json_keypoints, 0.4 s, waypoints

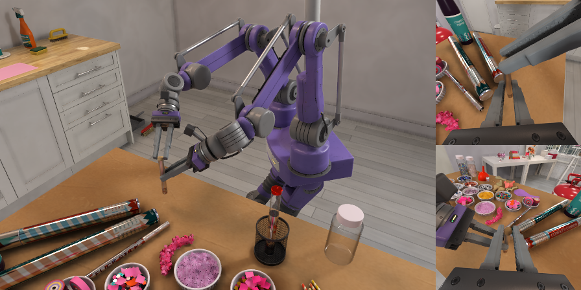R 486 396 181, 16 85 -51, 98 -19 0, 19. L 480 404 114, 81 -13 -57, -15 -99 0, 15. Camera 401 1168 712, -9 -83 -55, -99 11 -1
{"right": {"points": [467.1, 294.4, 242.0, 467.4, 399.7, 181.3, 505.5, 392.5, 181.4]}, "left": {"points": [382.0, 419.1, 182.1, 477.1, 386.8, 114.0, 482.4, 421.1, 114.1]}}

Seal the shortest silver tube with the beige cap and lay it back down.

{"right": {"points": [470.7, 317.7, 263.3, 477.5, 404.4, 179.9, 497.1, 400.7, 180.1]}, "left": {"points": [381.9, 418.7, 182.1, 478.1, 393.5, 114.1, 481.2, 413.4, 114.2]}}
